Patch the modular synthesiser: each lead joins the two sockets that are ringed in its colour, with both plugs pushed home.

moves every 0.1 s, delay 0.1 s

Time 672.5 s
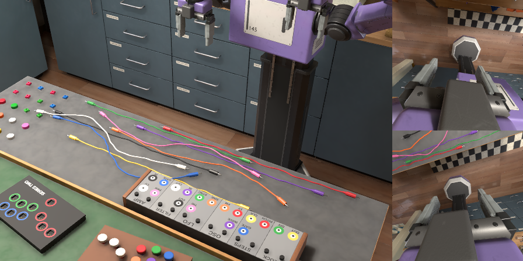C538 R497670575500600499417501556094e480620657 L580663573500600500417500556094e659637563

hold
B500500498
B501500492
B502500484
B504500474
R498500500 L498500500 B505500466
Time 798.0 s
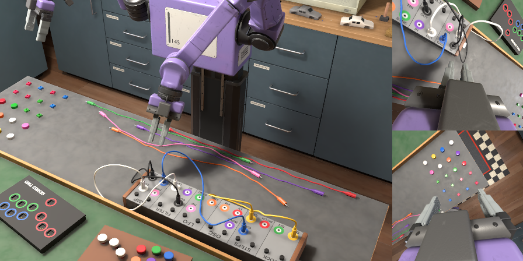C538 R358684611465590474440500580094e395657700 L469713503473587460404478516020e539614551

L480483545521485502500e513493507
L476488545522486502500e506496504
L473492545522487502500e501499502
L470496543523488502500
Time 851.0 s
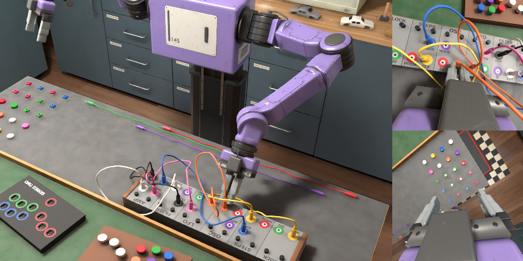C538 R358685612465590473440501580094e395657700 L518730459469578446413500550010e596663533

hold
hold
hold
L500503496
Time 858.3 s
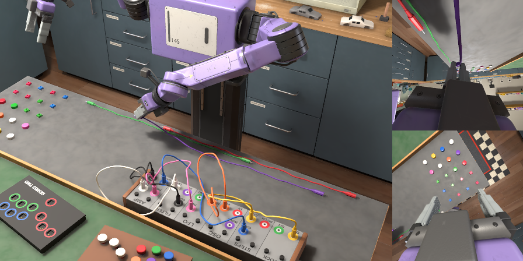C538 R358685610465590474440500580094e395657700 L451722547443575533431479431010e557648523

L517466446479516494500e518477512
L528468450479515494500e526480513
L537470454479515494500e533481514
L545472459479515494500e540482517
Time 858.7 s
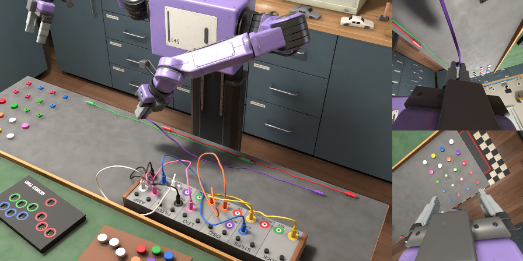C538 R358685610465590474440500580094e395657700 L456710530454586523419470450010e560642525

L550474463479516494500e545485518
L553476464479515493500e548490519
L553478463479515493500
L550481457479515493500
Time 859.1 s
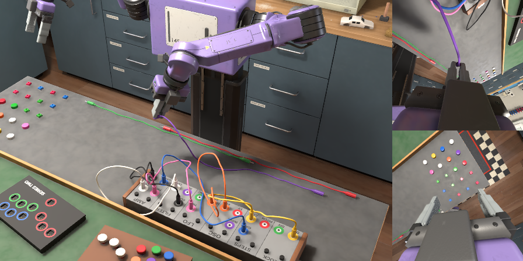C538 R358685610465590474440500580094e395657700 L471701518462592509410466472010e571638529

L545484451480516493500
L536489444480516493500
L527494438480515494500e519507505
L517503434479515494500e511510500
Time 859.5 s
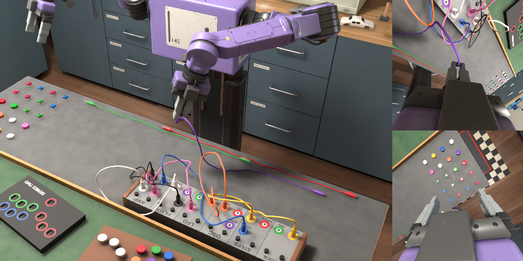C538 R359685610465590474440500580094e395657700 L487695504469595494405469496010e580638533

L510513433479515494500e506513496
L505529440478515494500
L503544449478515494500
L502556462478516494500
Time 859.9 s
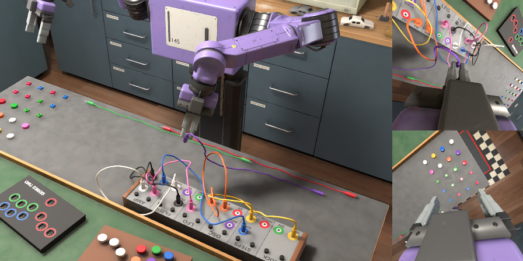C538 R358685610465590474440500580094e395657700 L492697484473594477404477518010e579642531

L502561473479516494500e512521496
L501557483479516495500e514520498
L500550490480515495500e515518500
L499539495484512496500
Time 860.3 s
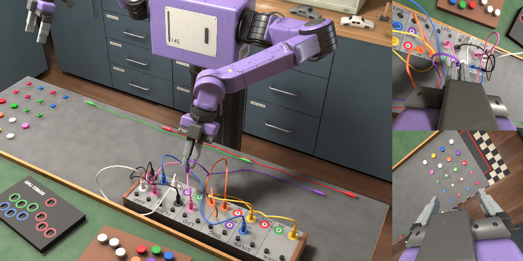C538 R358685610465590474440500580094e395657700 L493714474474588460408490538010e579649528

L499529498490508498500
L499517499495505499500
hold
hold
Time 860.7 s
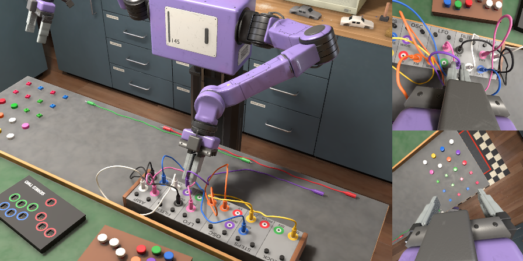C538 R358685610465590474440500580094e395657700 L493724473472582451413500549010e579652527

L499503499500500500500
hold
hold
hold
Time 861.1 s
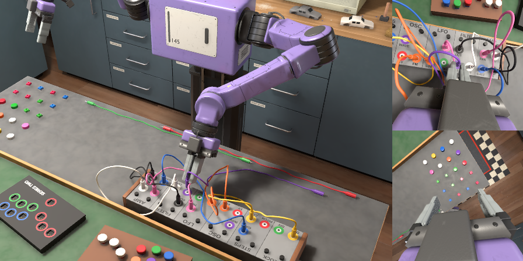C538 R358685610465590474440500580094e395657700 L493724473472582450413500549010e580653527

L500503498
L500504498
L500506498
L499508498
L499509498
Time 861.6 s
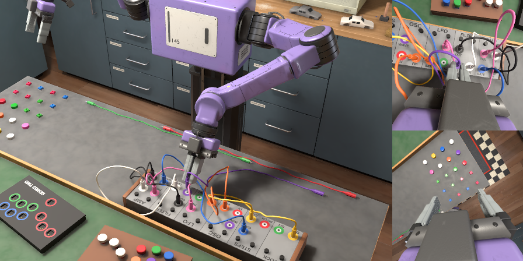C538 R358685610465590474440500580094e395657700 L493725473472582450413500549010e580653526

L499509498
L499509498
L500509498
L500509498
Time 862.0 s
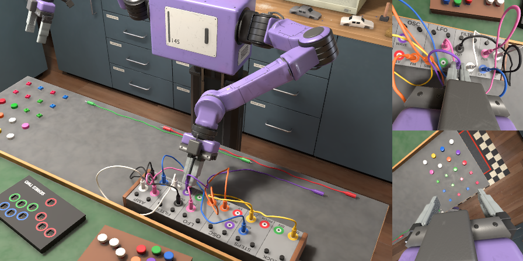C538 R358685610465590474440500580094e395657700 L493727473472582450413500549010e579653526

L500510499
L500511499
L501512499
L501513499
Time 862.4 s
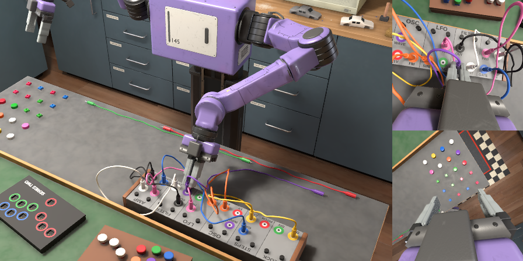C538 R358685610465590474440500580094e395657700 L493728473472581449413500549010e579654526

L501514499
L501515500
L502516500
L502519500
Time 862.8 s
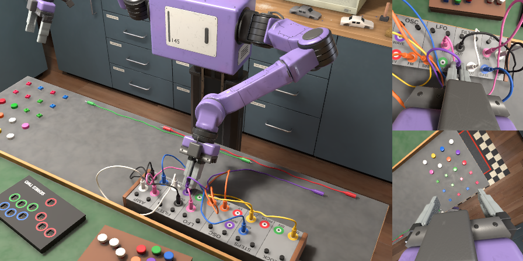C538 R358685611465590474440500580094e395657700 L493729473471581448413500549010e579654526

L502521500
L503524500
L503526500
L503528500
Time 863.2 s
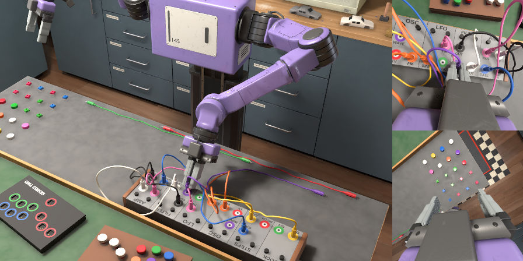C538 R359685611465590473440500580094e395657700 L493730473470579447413500549010e579655526

R499502494 L499504495501500500500
hold
hold
hold
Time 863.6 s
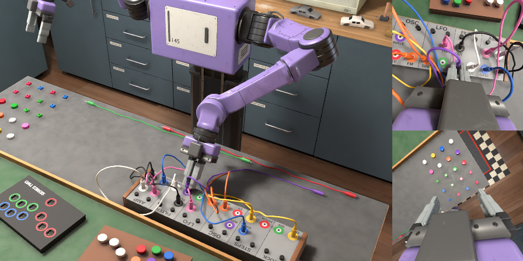C538 R358686611465590474440500580094e395657700 L493730473470579447413500549010e580655526

hold
hold
L499502497
L499500499
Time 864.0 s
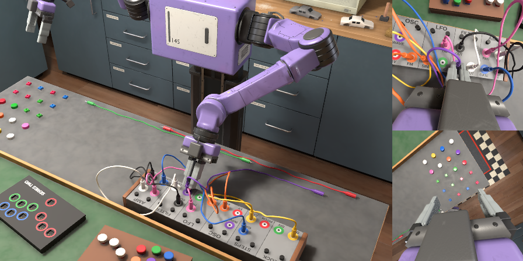C538 R359685610465590474440500580094e395657700 L493730473470580447413500549010e579655526

hold
hold
hold
hold
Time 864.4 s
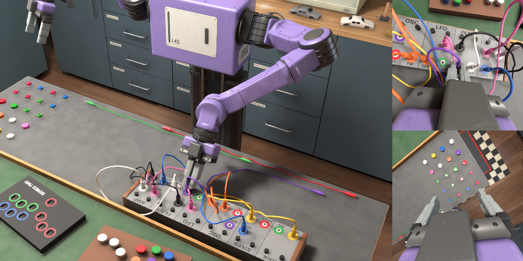C538 R359685610465590474440500580094e395657700 L493730473470580447413500549010e579654526

L499500499500500500510
hold
hold
L500502498500500500500
L502498500501503496500
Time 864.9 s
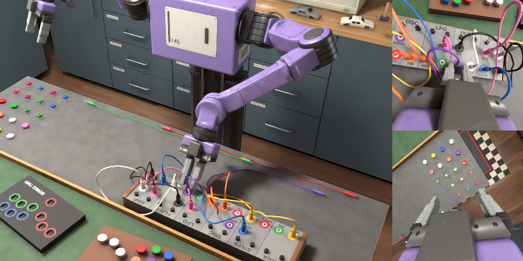C538 R358685610465590474440500580094e395657700 L492729473470580447413500549020e579654526

L505491505503507490500
L511481512504511484500
L516473518505514480500
L522469521506515479500e520482516
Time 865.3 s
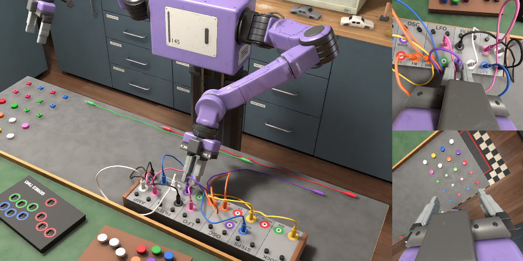C538 R359685610465590474440500580094e395657700 L494726475474583450416506554020e579652527

L527468521506515478500e523485517
L531470519507515478500e524486518
L535473518506515478500e524487519
L539476516507515478500e524490519
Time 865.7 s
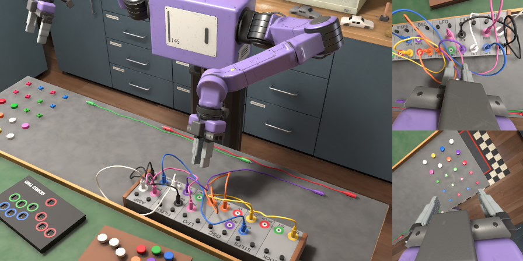C538 R359685610465590474440500580094e395657700 L502716482486590459429520568020e583646530

L542480514506515478500
L544484512506515478500
L547489509506515478500
L548493506507514477500
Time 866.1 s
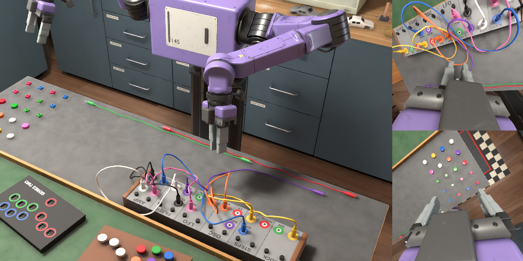C538 R358685610465590474440500580094e395657700 L515708487501594466448530580020e588644535

L549496504507514477500
L549499502506514477500e524508514
L549502500506515478500
L549505498506515478500
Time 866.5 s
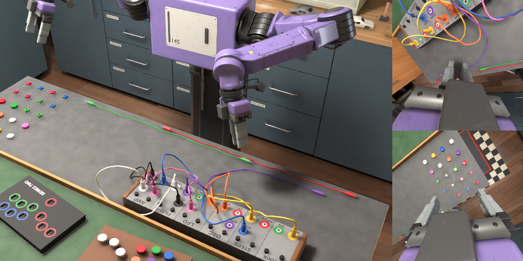C538 R358685610465590474440500580094e395657700 L530706490519594471469534589020e593644538

L549508497506515478500
L548510496506515477500
L546512496506514477500
L545516496506514477500e523523512
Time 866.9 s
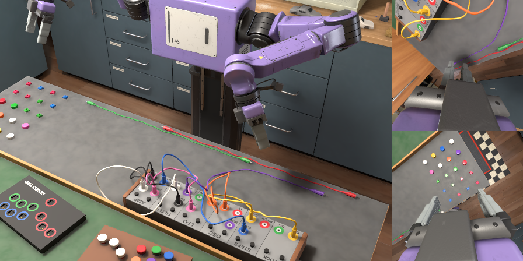C538 R359685610465590474440500580094e395657700 L546707490535589472493533594020e598647540

L544519495506514478500
L542523494506515478500
L540527494506515478500
L535532494506515478500
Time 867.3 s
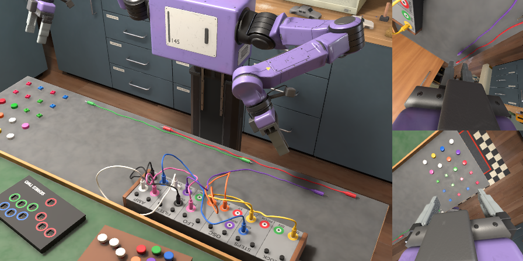C538 R358685610465590474440500580094e395657700 L560712489551581470516525595020e603653542

L531536494506514478500
L526538494505514478500
L521541494505514478500
L515539495505513481500e500512497
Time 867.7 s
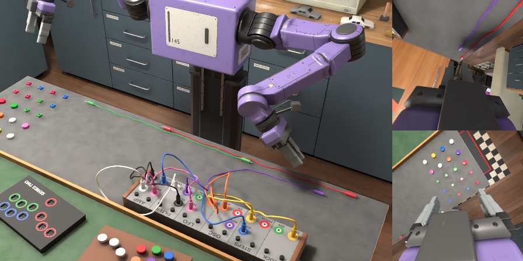C538 R359685610465590474440500580094e395657700 L571722488564569466536513592020e604658542

L509533495504510486500e501510498
L505524496503506491500e504510501
Le506508504
hold
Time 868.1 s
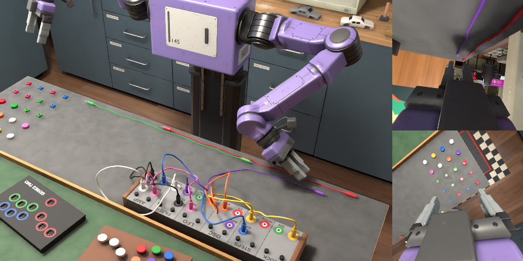C538 R359685610465590474440500580094e395657700 L575732487571559460548501587020e600659537

hold
L499503498
hold
L502504496500500500500
L513507490
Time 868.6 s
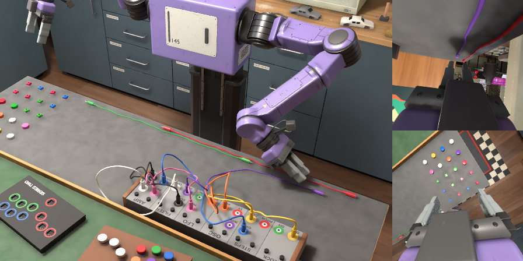C538 R359685610465590474440500580094e395657700 L576734487571558460549500587020e599660537

L525513483500501500500
L529517480
L526519482
L516519487
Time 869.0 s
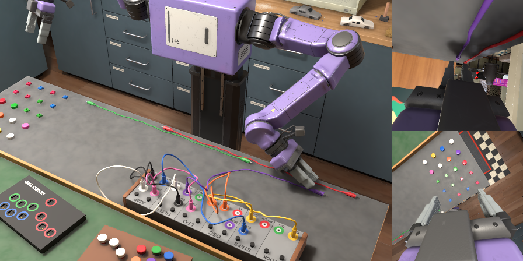C538 R359685610465590474440500580094e395657700 L583737483571558459550500587020e603662539

L508518492
hold
hold
L500504498
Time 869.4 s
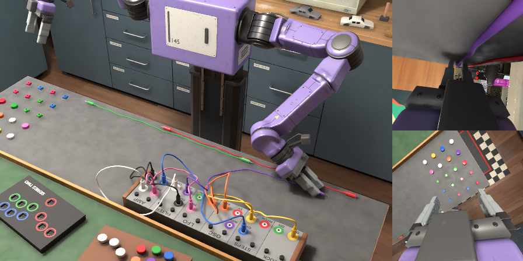C538 R358685610465590474440500580094e395657700 L586741481571558459550500586020e602663539

L500504498500500500480
hold
hold
hold
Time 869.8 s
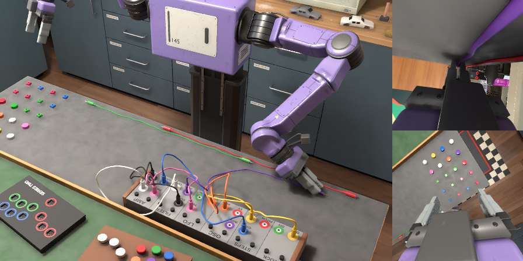C538 R359685610465590474440500580094e395657700 L586741481571557459550500586010e602664539

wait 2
L500495496498495507500
L499484496496490513500
L497469495495486518500
L493459495495485520500
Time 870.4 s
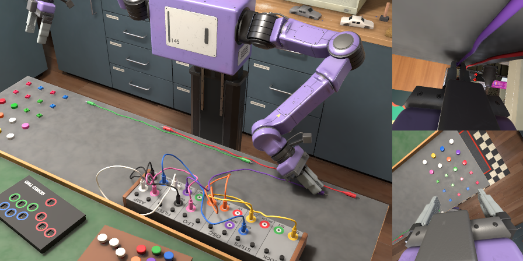C538 R358685610465590474440500580094e395657700 L586740481569561461547504588010e605665541

L489454492495485520500
L484453489495485520500
L480455486495485520500
L475457483495484521500
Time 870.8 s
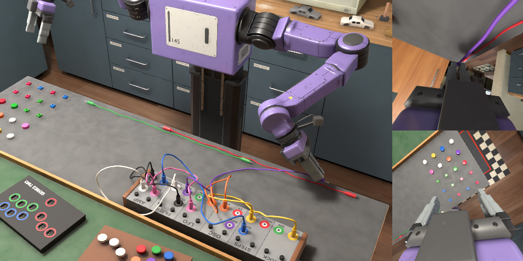C538 R359685610465590474440500580094e395657700 L583725480560573467529519594010e611668548

L471460481495484521500
L467463479495484521500
L463467478495485521500e492482495
L461471476495485521500
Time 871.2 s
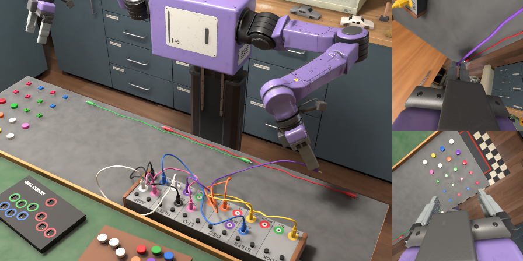C538 R359685610465590474440500580094e395657700 L575711475547584472507529596010e608660545

L459475475494485521500
L457478474494485521500
L455480473494485521500
L454482472494485521500
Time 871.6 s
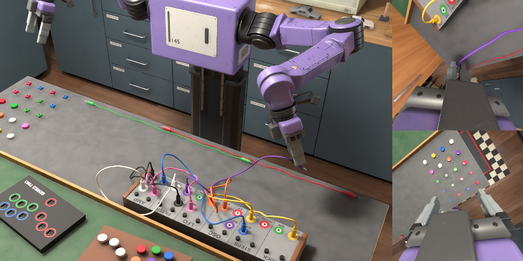C538 R359685610465590474440500580094e395657700 L563702468531591473483534593010e601652541

L453486471495485521500
L453489471494485521500
L452494470494485521500
L452500470494485521500e490499494
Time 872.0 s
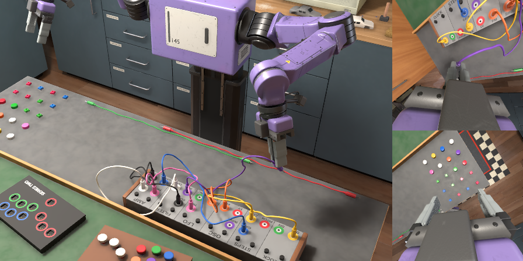C538 R359685610465590474440500580094e395657700 L548697460515595471461532586010e592646536

L453508470494485521500e492504493
L455517471494485522500
L459528474494485522500
L465538477494484521500
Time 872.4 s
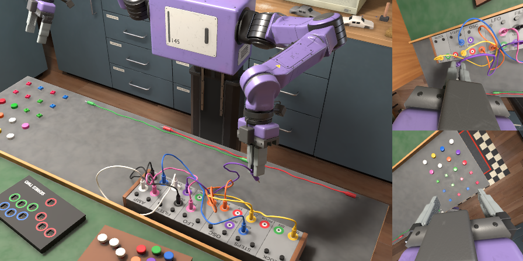C538 R358685610465590474440500580094e395657700 L533698451498594466440526576010e584646531

L472547482494484521500
L479551486494485521500
L486551491494485521500
L492547494494486520500e529520509
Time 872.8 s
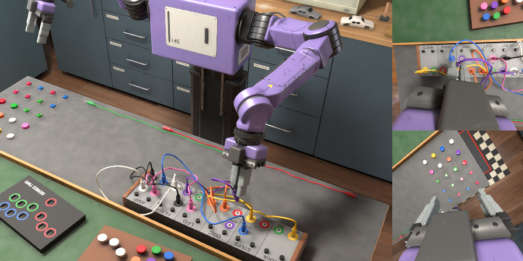C538 R358685610465590474440500580094e395657700 L523710445483589458423515562010e582650528

L496537496496489516500
L498528498497493511500
L499517498
hold
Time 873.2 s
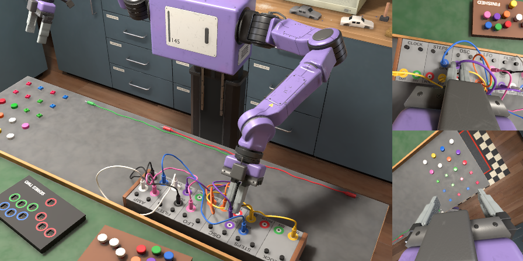C538 R359685610465590474440500580094e395657700 L520722444473583451414502550010e586656529

hold
hold
hold
hold
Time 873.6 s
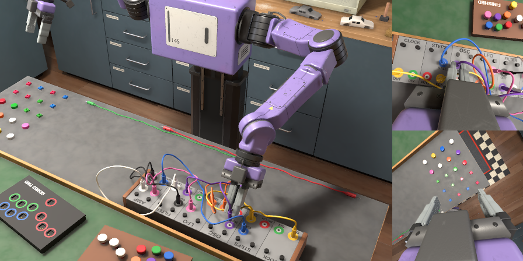C538 R358685610465590474440500580094e395657700 L520724444472582450413501549010e587657529

hold
hold
hold
hold
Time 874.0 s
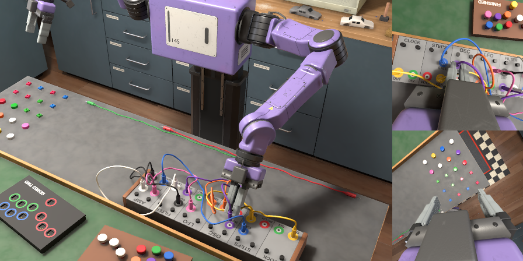C538 R359685610465590474440500580094e395657700 L520724444472582450413501549010e587657529

L500504497
L500506497501499500500
L500507497
L500508497
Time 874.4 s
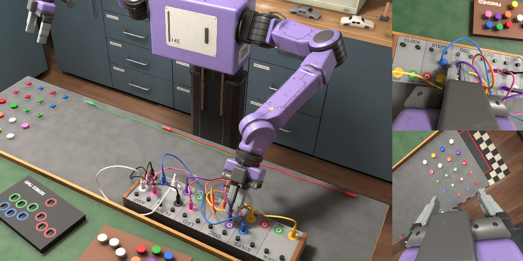C538 R359685610465590474440500580094e395657700 L520725444472582450413501549010e586657529

L500508497
L500509497
L500509497
L500511498
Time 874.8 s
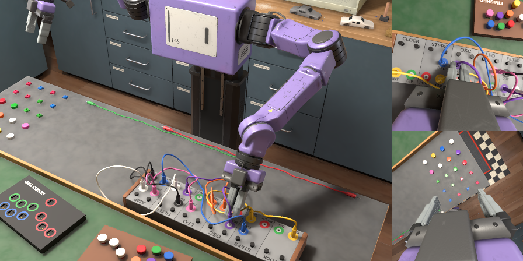C538 R359685610465590474440500580094e395657700 L520726444472582449413500549010e586657528

L501512498
L501512498
L502512498
L502513499
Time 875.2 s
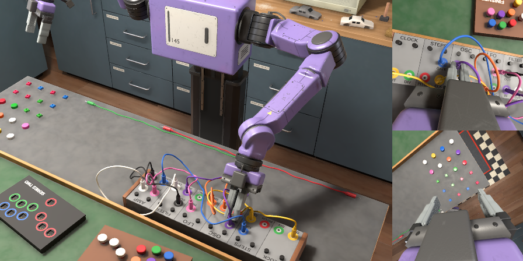C538 R358685610465590474440500580094e395657700 L520728444472581449413500549010e586658528

L502515499
L503515499
L503515499
L503518499
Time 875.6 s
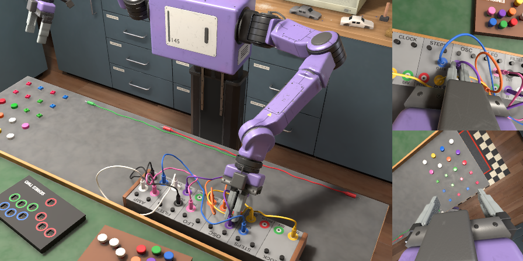C538 R358685610465590474440500580094e395657700 L520729444471581448413500549010e586658528

L504520499
L504522499
L504525499
L504527499
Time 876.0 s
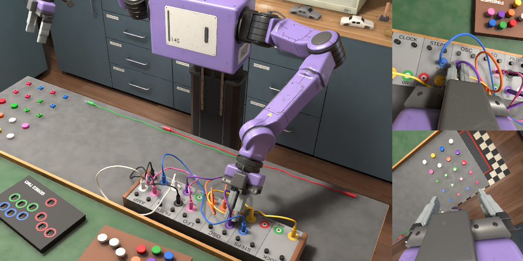C538 R358685611465590473440501580094e395657700 L520729444470580447413500549010e586658528

L505530500
L505532500
R500502493 L500506493501500500500
hold
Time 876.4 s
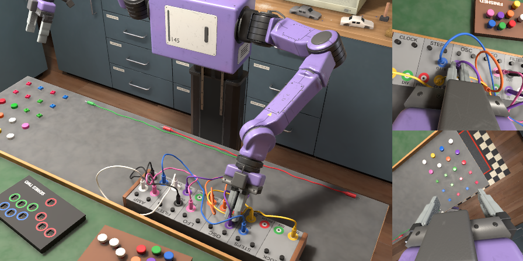C538 R358685611465590473440501580094e395657700 L520729444470578446412500548010e586659528

hold
hold
hold
hold
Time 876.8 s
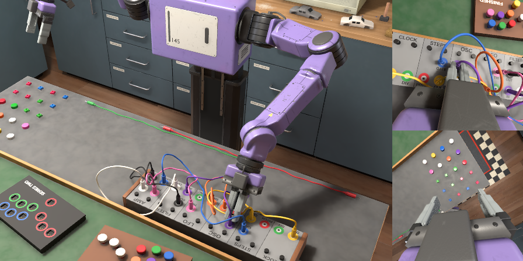C538 R359686611465590474440500580094e395657700 L520729444470579447413499549010e586658528

L500504496
L500502497
hold
hold
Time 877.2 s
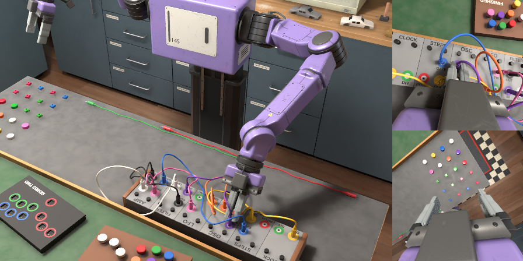C538 R359686610465590474440500580094e395657700 L520729444470579447413499549010e586658528

R499500498
hold
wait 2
L500501497500500500510
hold
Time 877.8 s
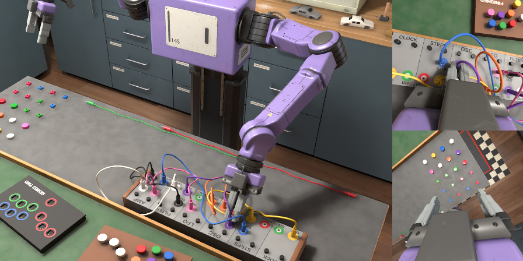C538 R359686610465590474440500580094e395657700 L520729444470579447413500548010e586658528

hold
hold
L502499500504499501500
L504491506510499502500
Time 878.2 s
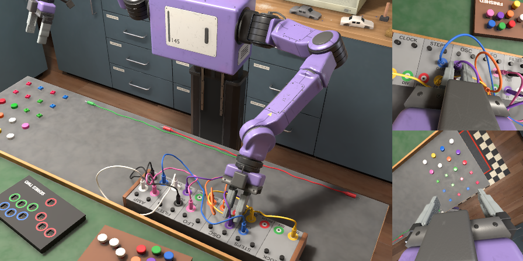C538 R359686610465590474440500580094e395657700 L520729444470579447413500549020e586658528

L504481516516498504500
L502471528520498505500
L497467540521498506500
L491466549522497506500
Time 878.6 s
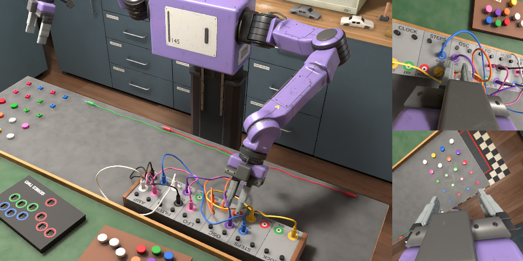C538 R359686610465590474440500580094e395657700 L521723450468585459412488545020e589656530

L483470554522497506500e525495519
L476475556522497507500
L471480556522497507500
L467484556522497508500
